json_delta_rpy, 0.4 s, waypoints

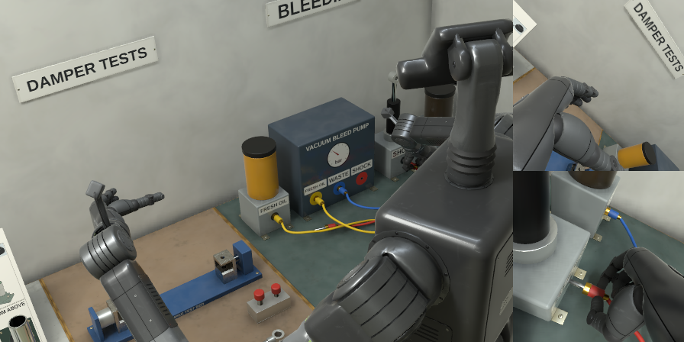R 405 -692 40, 28 -4 -96, -36 -93 -7, 2, tips 18 35 106, 18 58 109, 7 45 62, -10 43 56, -22 42 51. L 589 140 387, 14 -97 -17, -96 -18 21, 96, tips 15 12 123, 21 -106 124, 4 -106 125, -13 -107 122, -28 -104 102. Base. Camera -305 806 1124, 55 -63 -54, -79 -61 -8

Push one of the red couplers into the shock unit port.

{"right": {"position": {"x": 9.3, "y": -2.9, "z": 1.5}, "rotation": {"roll": -0.1, "pitch": -0.1, "yaw": -2.5}, "grip": 0.00, "thumb": {"thumb_x": 3.5, "thumb_y": 28.0, "thumb_z": -21.5}, "index": {"index_x": 6.9, "index_y": -27.5, "index_z": -23.5}, "middle": {"middle_x": 0.0, "middle_y": -0.8, "middle_z": 0.6}, "ring": {"ring_x": -0.1, "ring_y": 0.3, "ring_z": -0.2}, "little": {"little_x": 0.4, "little_y": 0.0, "little_z": 0.0}}, "left": {"position": {"x": -0.2, "y": 0.4, "z": 0.1}, "rotation": {"roll": 0.0, "pitch": -0.1, "yaw": 0.0}}}
